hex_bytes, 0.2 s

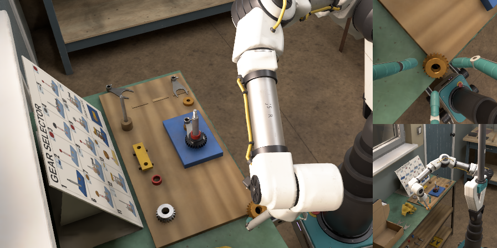R 142 853 526, -16 89 42, 76 -16 63, 62, tips 0 -38 200, 33 19 199, -32 19 199. Base. Camera 911, -3 73 68, 100 4 0

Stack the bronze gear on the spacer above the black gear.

7F880C8B781A813810A42800800800800800800800800800800800800
